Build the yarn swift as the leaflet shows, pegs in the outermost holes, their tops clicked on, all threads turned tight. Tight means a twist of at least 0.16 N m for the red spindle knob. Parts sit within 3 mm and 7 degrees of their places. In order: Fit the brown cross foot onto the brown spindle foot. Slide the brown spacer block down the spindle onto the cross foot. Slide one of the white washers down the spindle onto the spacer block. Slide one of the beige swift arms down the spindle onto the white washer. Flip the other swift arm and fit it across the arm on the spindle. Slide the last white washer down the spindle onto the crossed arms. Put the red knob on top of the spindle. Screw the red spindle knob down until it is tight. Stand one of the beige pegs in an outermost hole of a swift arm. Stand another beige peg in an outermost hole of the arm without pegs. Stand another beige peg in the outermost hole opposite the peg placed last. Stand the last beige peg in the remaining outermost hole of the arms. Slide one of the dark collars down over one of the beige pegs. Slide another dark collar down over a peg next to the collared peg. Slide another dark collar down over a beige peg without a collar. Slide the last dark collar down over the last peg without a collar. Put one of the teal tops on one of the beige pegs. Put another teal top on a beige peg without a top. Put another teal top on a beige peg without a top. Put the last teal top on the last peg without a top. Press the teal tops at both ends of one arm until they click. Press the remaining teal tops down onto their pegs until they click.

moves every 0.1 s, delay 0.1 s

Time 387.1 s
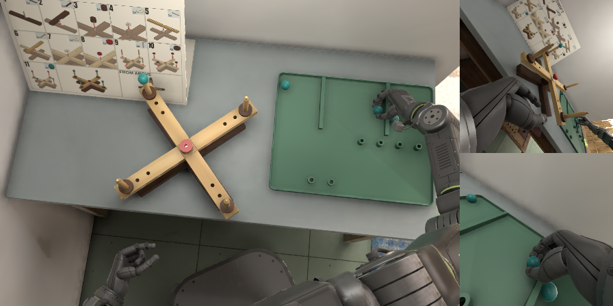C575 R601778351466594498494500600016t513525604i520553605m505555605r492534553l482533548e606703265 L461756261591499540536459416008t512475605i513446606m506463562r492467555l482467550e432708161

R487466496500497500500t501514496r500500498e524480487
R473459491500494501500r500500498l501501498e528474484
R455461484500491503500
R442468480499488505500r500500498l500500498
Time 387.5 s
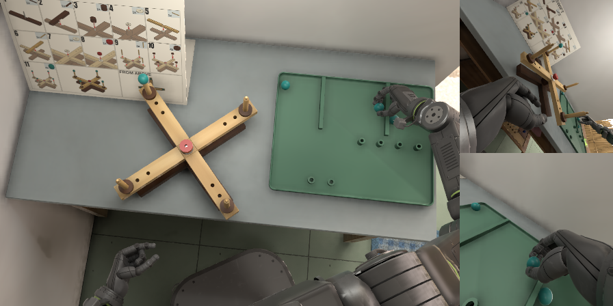C575 R599770351466594497492500600015t513525604i520552605m505554605r492534551l482533546e612698262 L461756261591499540536459416008t512475605i513446606m506463562r492467555l482467550e432708161

R434476477499486507500
R430480477498485509500
R429483477497485510500r500501499l500501499
R429484477496485512500
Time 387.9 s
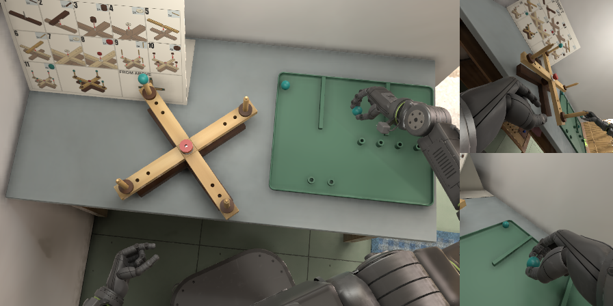C575 R580761344462592492479500598015t513525604i520552605m505554605r492533549l482533544e616694258 L461756261591499540536459416008t512475605i513446606m506463562r492467555l482467550e432708161

R430485477496485512500
R429485477496485512500
R429485477496485512500r500501499l500501499
R429484477495485511500
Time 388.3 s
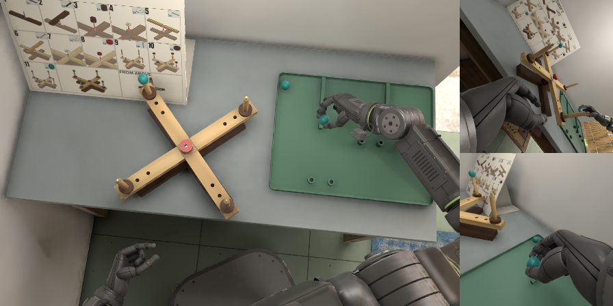C575 R558756337454587482464500593015t513525604i520552605m505554605r492534548l482535543e614696258 L461756261591499540536459416008t512475605i513446606m506463562r492467555l482467550e432708161

R429484477496485509500
R429484478496485507500
R428484478497485505500
R428484477498485503500
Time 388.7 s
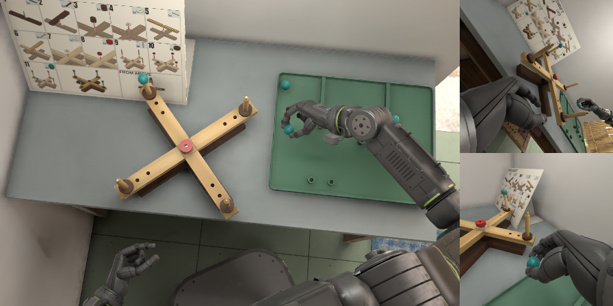C575 R537752330449581471450500587015t513525604i520552605m505554605r492535547l482535542e609700262 L461756261591499540536459416008t512475605i513446606m506463562r492467555l482467550e432708161

R428484477500485501500
R428483477502485499500
R428483477503485497500
R428483477505485496500
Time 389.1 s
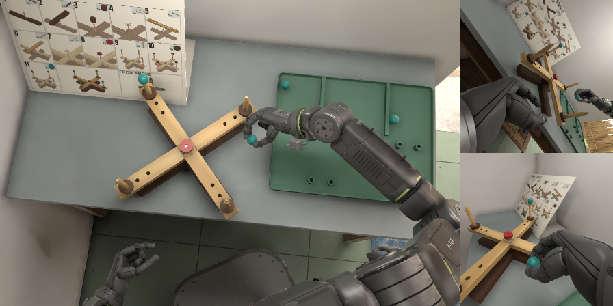C575 R515747323453580462437501578015t513525604i520552605m505554605r492535547l482535542e601706268 L461756261591499540536459416008t512475605i513446606m506463562r492467555l482467550e432708161

R428483476507485494500
R427482476508485493500
R428482476509486493500
R428482476510486493500
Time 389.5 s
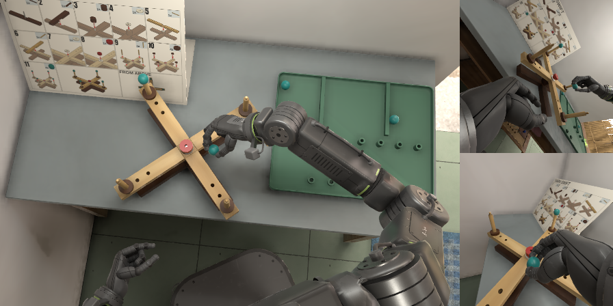C575 R493743316464584460426500567015t513525604i520552605m505554605r492535547l482535542e587711275 L461756261591499540536459416008t512475605i513446606m506463562r492467555l482467550e432708161

R429483476510486494500
R429483475510485494500
R429483475509485495500
R430484475508485496500
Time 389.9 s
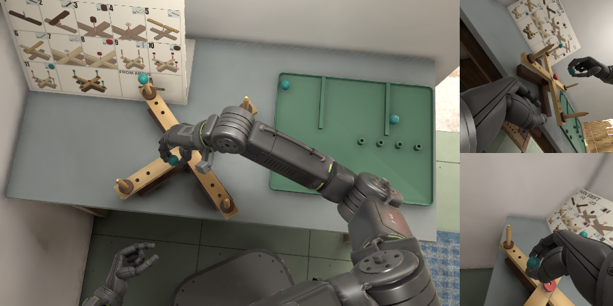C575 R471738309477590464416500555015t513525604i520552605m505554605r492535547l482535542e568713282 L461756261591499540536459416008t512475605i513446606m506463562r492467555l482467550e432708161

R434486477506487498500e439487519
R442491479504488499500e450481521
R458498485e466482519
R474505490501495500500e480487513
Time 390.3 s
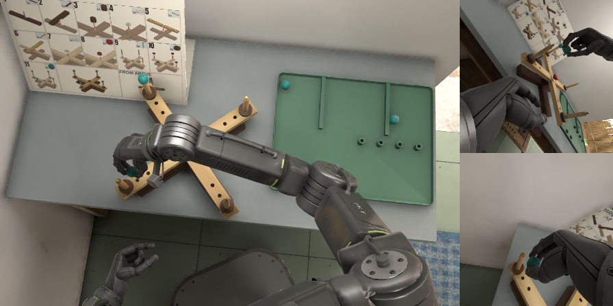C575 R450734302486594468409500541015t513525604i520552605m505554605r492535547l482535542e548710288 L461756261591499540536459416008t512475605i513446606m506463562r492467555l482467550e432708161

hold
hold
R500501499
hold
